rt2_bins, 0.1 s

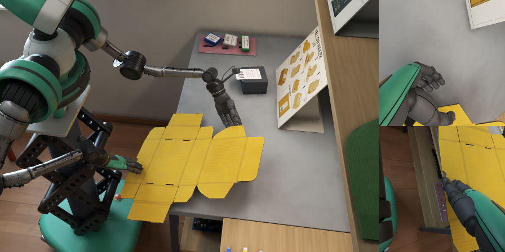R 215 -133 784, -6 -15 -99, 68 71 -15, 30, tips 55 104 74, 27 143 97, 4 153 102, -17 144 97, -39 121 88. L 662 121 895, 48 -83 -29, -22 -43 88, 54, tips 15 -12 125, 21 -81 125, 4 -81 125, -13 -82 122, -28 -84 109. Base. Camera 646 -1051 2000, -11 71 -70, 99 14 -1

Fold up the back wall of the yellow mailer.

0 128 128 128 128 128 128 177 128 128 128 128 128 128 128 128 128 128 128 128 128 128 128 126 116 128 125 131 124 112 128 128 128 128 128 128 128 128 128 128 128 128 128 128 128 128 128 128
